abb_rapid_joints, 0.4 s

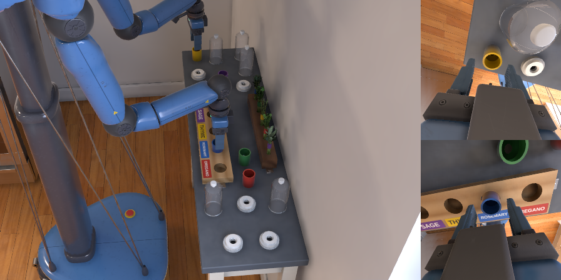R joints -21 6 91 0 -97 21, 450 -71 924, 0 0 -100, 0 -100 0, 58. L joints 39 12 86 0 -97 -31, 414 485 931, 0 0 -100, 14 -99 0, 58. Torso joints 834. Base. Camera 309 -1296 2147, 7 71 -71, 100 -9 0
T_ROB_R: MoveAbsJ [-21.4,6.3,91.3,0.1,-97.4,21.4], vmax, fine, tool0;
T_ROB_R: g_MoveTo 58.1;
T_ROB_L: MoveAbsJ [39.0,11.6,85.8,0.2,-97.3,-31.2], vmax, fine, tool0;
T_ROB_L: g_MoveTo 58.0;
Set_torso [834.5];
Set_base [0.0,0.0,0.0];

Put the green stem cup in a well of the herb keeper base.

T_ROB_R: MoveAbsJ [-15.8,11.2,88.1,-0.9,-96.4,15.7], vmax, fine, tool0;
Set_base [0.1,0.1,0.0];
